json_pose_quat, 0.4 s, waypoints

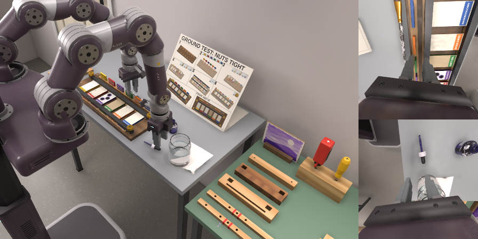R 376 -251 924, 0 0 -100, 98 20 1, 36. L 508 82 911, -1 1 -100, -98 21 2, 25. Base. Camera -209 -896 1828, 54 50 -68, 70 -72 2
{"right": {"position": [0.376, -0.251, 0.924], "rotation": [0.001, 0.631, 0.776, 0.003], "gripper": 0.036}, "left": {"position": [0.508, 0.082, 0.911], "rotation": [0.001, 0.628, -0.778, -0.009], "gripper": 0.025}, "base": [0.000, 0.000, 0.000]}

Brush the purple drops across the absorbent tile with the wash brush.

{"right": {"rotation": [0.000, 0.631, 0.776, 0.002]}, "left": {"position": [0.559, 0.020, 0.884], "rotation": [0.001, 0.694, -0.720, 0.000]}}
